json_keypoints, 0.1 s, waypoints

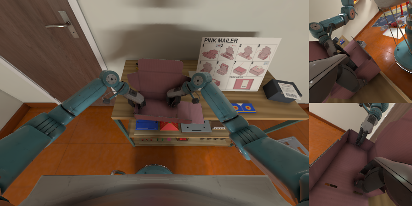R 495 -101 777, -15 0 -99, 39 92 -6, 0, tips 16 38 124, 20 51 124, 3 47 123. L 470 94 790, 1 3 -100, 10 99 3, 3, tips 15 -35 123, 17 -53 124, 4 -53 123. Base. Head 0 56. Camera 157 0 1300, 56 0 -83, 0 -100 0
{"right": {"points": [512.9, -101.3, 895.7, 490.9, -110.6, 777.6, 498.7, -92.2, 776.4], "thumb": [16.1, 38.3, 123.7], "index": [20.0, 51.0, 123.6], "middle": [2.5, 47.2, 122.9]}, "left": {"points": [468.5, 89.9, 909.6, 471.0, 105.2, 790.1, 468.7, 82.0, 789.3], "thumb": [15.4, -34.8, 122.9], "index": [16.6, -52.8, 123.9], "middle": [3.8, -53.4, 123.2]}, "base": [0.0, 0.0, 0.000], "head": [0.001, 0.979]}

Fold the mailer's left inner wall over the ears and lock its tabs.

{"right": {"points": [512.3, -100.9, 887.4, 488.3, -110.8, 769.8, 496.1, -92.4, 768.4], "thumb": [16.3, 37.0, 123.8], "index": [19.8, 52.4, 123.7], "middle": [2.7, 48.2, 123.0]}, "left": {"points": [469.8, 91.1, 903.3, 471.8, 104.7, 783.6, 469.8, 84.9, 783.0], "thumb": [18.6, -61.5, 111.2], "index": [20.1, -35.8, 115.9], "middle": [4.5, -45.1, 119.6]}, "base": [0.4, 0.5, 0.000], "head": [0.002, 0.977]}
